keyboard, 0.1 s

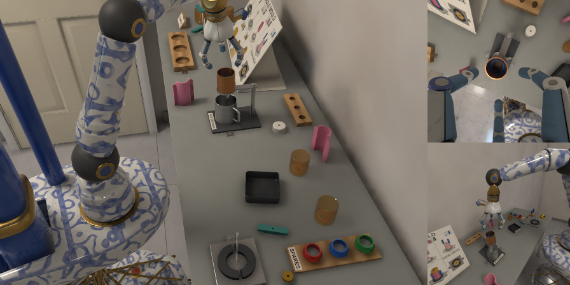R 11 660 1080, 11 98 14, 1 14 -99, 80, tips 0 -48 147, 42 24 147, -41 24 146. Base. Camera 1707, -2 68 73, 100 3 0

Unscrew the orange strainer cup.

> d1 f3 w3 k2 e4 j2
